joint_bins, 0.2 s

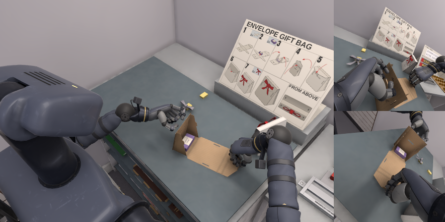R joints 50 33 -47 82 84 -89 -65, 534 -163 833, 1 -9 -100, -17 98 -9, 0, tips 16 42 122, 21 53 124, 4 54 124, -12 53 120, -28 53 110. L joints 3 30 -15 124 50 -43 58, 489 80 923, 14 -91 -40, -99 -14 -3, 14, tips 17 -26 106, 17 -67 107, 6 -44 74, -10 -40 66, -21 -39 59. Torso joints 658. Base. Camera 32 -340 1652, 47 51 -72, 68 -73 -7

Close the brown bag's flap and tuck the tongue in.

135 128 130 135 131 121 138 0 128 128 128 128 128 128 128 128 128 128 128 128 128 128 128 123 119 128 128 118 129 135 38 128 128 128 128 128 128 128 128 128 128 128 128 128 128 128 128 128 128 128
